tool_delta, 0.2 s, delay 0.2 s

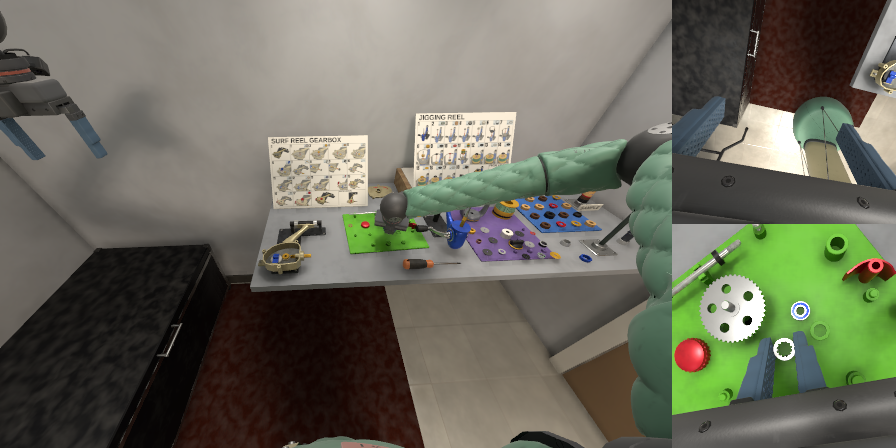R 207 600 654, 14 87 47, 96 0 -29, 20. L -535 194 439, 0 100 0, 100 0 7, 110. Base. Head -4 41. Camera 1427, 0 66 75, 100 0 0

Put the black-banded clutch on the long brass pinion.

R481472456490463529481 L500500500 B500500500
